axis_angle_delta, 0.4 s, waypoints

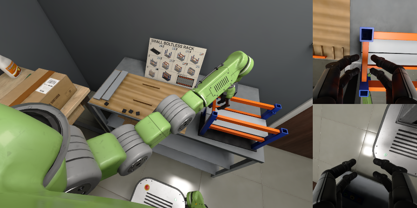R 158 -221 516, -1 -21 -98, -31 93 -19, 40, tips 18 -28 147, 18 28 147, -18 28 147, -18 -28 147. L 581 -125 1052, 0 -2 -100, 6 -100 2, 26, tips 19 21 146, 18 -21 146, -18 -20 146, -18 21 147. Base. Head 20 55. Camera 101 23 1625, 54 20 -82, 34 -94 0

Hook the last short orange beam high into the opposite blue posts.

right gripper: 4.0; thumb: 0.0 0.0 0.1; index: 0.0 0.0 0.0; middle: 0.0 0.0 0.0; ring: 0.0 0.0 0.0
left position: -0.1 2.1 4.2; rotation: 0.05 0.01 1.00 5.2; gripper: 1.8; thumb: 0.0 -0.4 -0.1; index: 0.0 0.8 -0.2; middle: 0.0 0.7 -0.2; ring: 0.0 -0.9 -0.2
base: 0.0 0.0 0.0
